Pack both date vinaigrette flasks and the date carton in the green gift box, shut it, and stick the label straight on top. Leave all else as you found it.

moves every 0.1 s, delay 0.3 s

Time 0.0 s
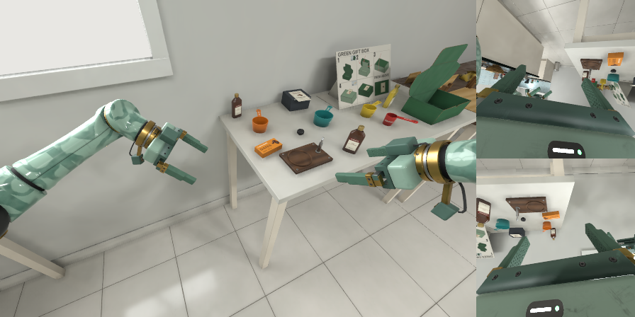C543 R569579331464568564418510443110e637552243 L476593342580559489513500599110e395569286 E500543

hold
E490499
E465497
E431493
E403491
E390489
E399490
E427493
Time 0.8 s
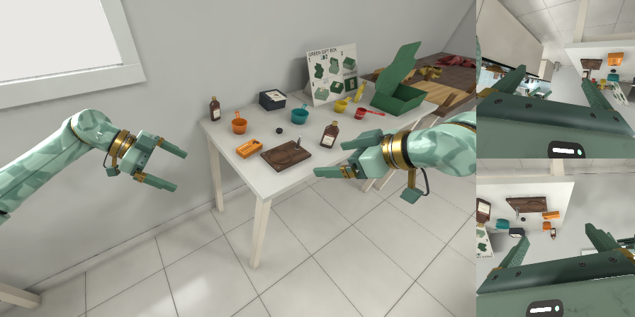C542 R551580340454568557429510430110e633552265 L458593336581559502497500600110e387570268 E490542

hold
hold
hold
hold
hold
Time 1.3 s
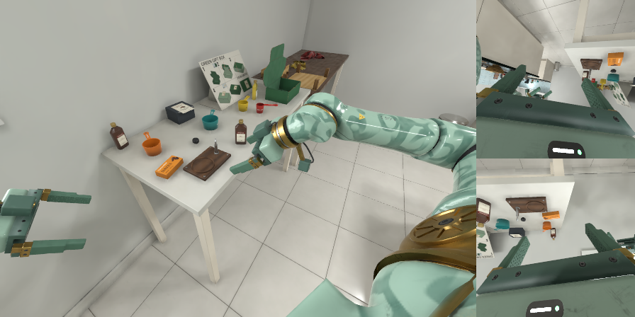C540 R501581351434568533464510407110e607553316 L418594309573559535456500590110e381571217 E466540

hold
R496499497499499503497 L502498500499499497500
R477496486494492515500 L509488501496492485500
R458490476488486530496 L516477502492484471497
R458478480488488540500 L516471502489481463500
R471465495491496544497e496543485 L511470501487482460500
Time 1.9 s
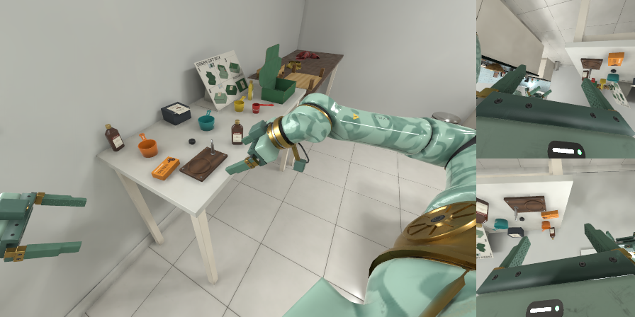C540 R498580350431565530466508406107e606553317 L418593308574557537454503589110e381571216 E466540

R493458516495506545500e497553473 L505469500486484459500
R514458533498516543500e492566461 L499468499486486459497
R535465546502525538500e486569452 L493468498485488459500
R548471552505531532494 L488471497485490459500
R556475551509535525500e493529469 L483473495485492459500
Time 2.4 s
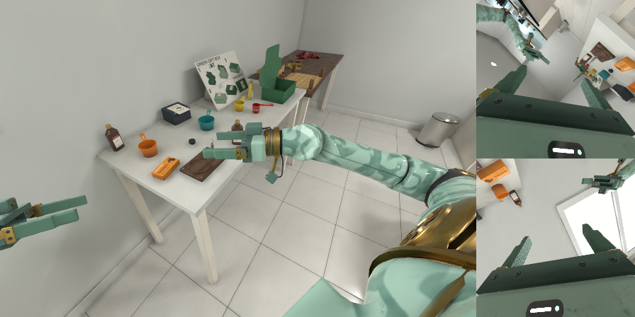C540 R485566348402506518481475405100e604572311 L423578309583513554449556565104e386583209 E466540

R558478547512537518495e505503488 L480476495485493459500
R553489541506534510500e514485501 L480480495487495463500
R547504539496532506500e514480507 L480485495489497467497
R544515537489531503496 L479487495490498469500
R548530536483532498500 L475488493489499465500
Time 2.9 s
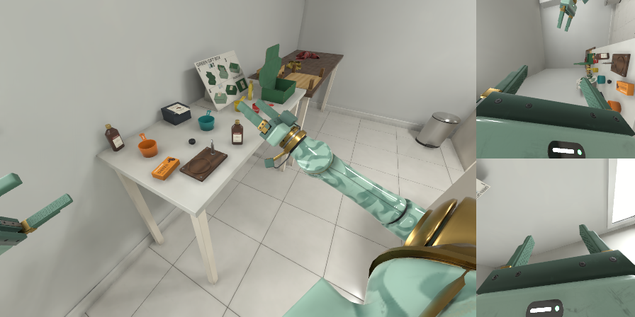C540 R510551373433459562444472422089e601592294 L416564307568474568497592538104e392592201 E466540

R553545533476533494497 L471489492488499460500
R551558523470531490500 L469493491488501458500
R544566511466526487500 L467497491488502457497
R531568498465516483500 L467501490489503457500
R520565489465507479496 L468504490489503457500
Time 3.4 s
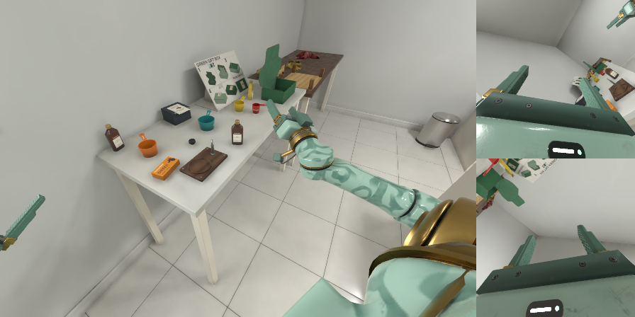C540 R536566391478483596413460473082e606585297 L402558304542453578555581519101e397598193 E466540

R511560482466499476500 L469509490490503457500
R504552480470493476500 L471513491490504457497
R501531486481494485500 L474518491491504457500
R501511494492498494500 L476521491491504457500
L481524490491505457500
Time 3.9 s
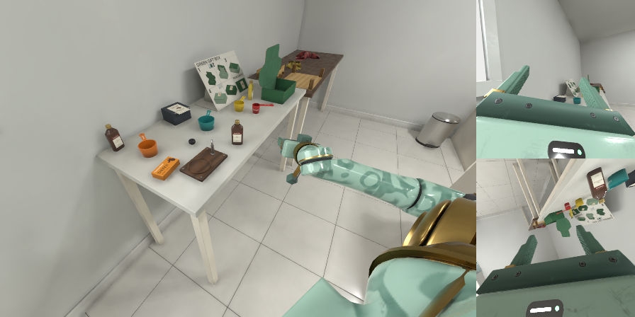C540 R547599388500543590401490505078e609578300 L385560299508451587598520502095e401600184 E466540

L484527490491505457497
L488531490491504456500
L493533491491504457500
L498535490491504457500
L503535489491503457500
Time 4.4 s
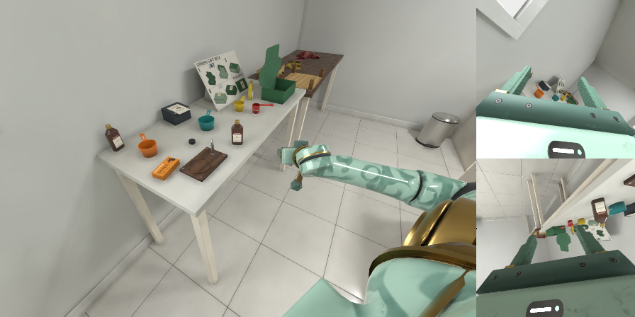C540 R548604385502553585400500502078e610573303 L375573294484471594582443497092e403600174 E466540

L509537488489503457500
L514537487489503458496
L519536485488502458500e499490484
L524535483487502458500e496487484
L529533482486502459500
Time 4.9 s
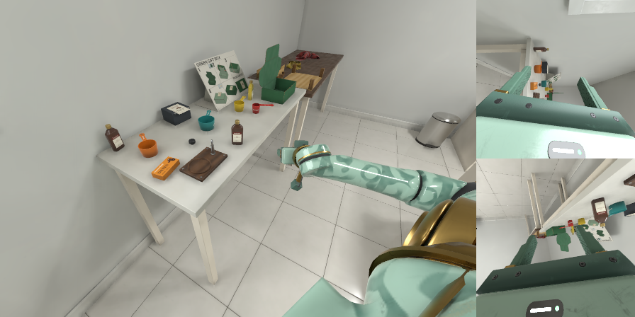C540 R548604385502553585400500502078e610573303 L376592288480505598517402508089e405598166 E466540

L534531480485502459500
L539528477483502459500
L543524475483502459497
L547517474483504461500
L550509472483506462500
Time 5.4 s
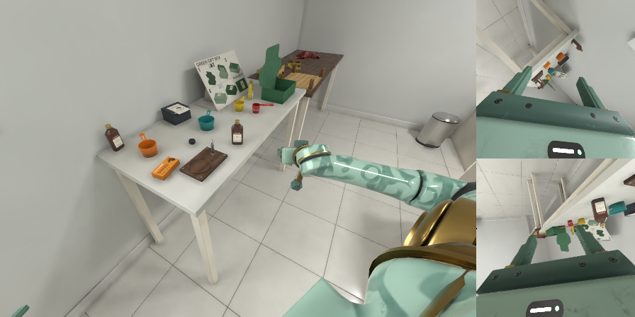C540 R548604385502553585400500502078e610573303 L391610279500538593446422532088e404592157 E466540

L553503471483507463500
L550499472485507467500
L532497482491505479500
hold
L501500500
